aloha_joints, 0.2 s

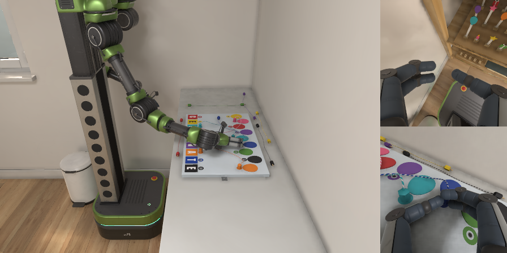R joints 30 22 64 63 -91 -6, 692 -350 896, 89 31 -34, 42 -85 31, 0, tips 0 -9 128, 12 4 127, -12 14 132. L joints -8 -57 122 20 -27 91, 213 253 783, 46 43 -78, 40 -88 -25, 25, tips 0 22 129, 12 -20 130, -12 -21 130. Torso joints 648. Base. Camera 486 -1477 1629, -3 87 -50, 100 2 -3
[-0.144, -0.988, 2.128, 0.341, -0.463, 1.587, 0.20, 0.000, 0.022, 0.129, 0.012, -0.020, 0.130, -0.012, -0.021, 0.130, 0.528, 0.385, 1.111, 1.091, -1.580, -0.111, 0.00, 0.000, -0.009, 0.128, 0.012, 0.004, 0.127, -0.012, 0.014, 0.132, 0.648, 0.000, 0.000, 0.000]

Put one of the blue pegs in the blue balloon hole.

[-0.144, -0.987, 2.129, 0.341, -0.466, 1.588, 0.20, 0.000, 0.022, 0.130, 0.012, -0.020, 0.131, -0.012, -0.021, 0.130, 0.530, 0.391, 1.091, 1.090, -1.579, -0.117, 0.00, 0.000, -0.007, 0.127, 0.012, 0.005, 0.129, -0.012, 0.008, 0.129, 0.647, 0.000, 0.000, 0.000]
